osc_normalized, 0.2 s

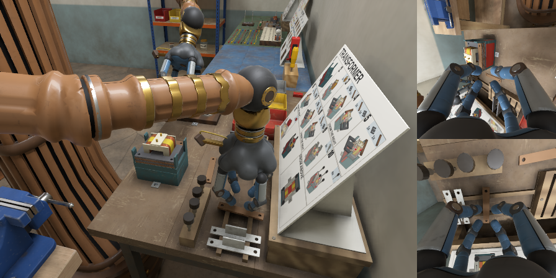R 730 -151 76, 0 0 -100, 72 70 0, 36, tips 0 -28 179, 28 0 179, 0 28 179, -28 0 179. L 447 104 185, 6 -70 -71, -75 44 -50, 35, tips 0 27 179, 28 0 179, 0 -28 179, -27 0 179. Base. Camera 788 -573 542, -27 77 -58, 95 32 0

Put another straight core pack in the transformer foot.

[-0.001, -0.002, -0.083, 0.000, 0.000, 0.000, 0.63, 0.000, 0.000, 0.000, 0.000, 0.000, 0.000, 0.000, 0.000, 0.000, 0.000, 0.000, 0.000, 0.000, 0.000, 0.000, 0.000, 0.000, 0.000, 0.64, 0.000, 0.000, 0.000, 0.000, 0.000, 0.000, 0.000, 0.000, 0.000, 0.000, 0.000, 0.000, 0.000, 0.000, 0.000]
